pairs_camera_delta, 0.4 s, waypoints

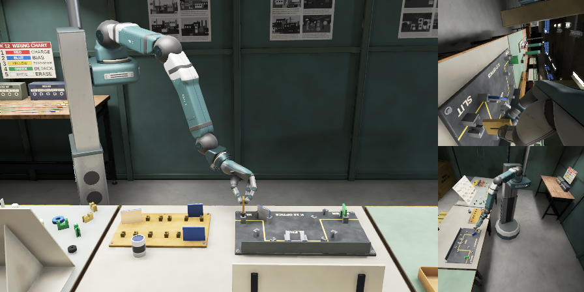R 84 178 1341, 6 93 -35, 99 -11 -12, 2, tips 15 36 124, 21 51 126, 4 54 125. Base. Camera 728, -2 -94 -35

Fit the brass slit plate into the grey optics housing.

position x=+0 y=+5 z=+3 grip=-2 thumb thumb_x=+2 thumb_y=+9 thumb_z=-3 index index_x=+0 index_y=-6 index_z=-3 middle middle_x=+0 middle_y=-2 middle_z=-1
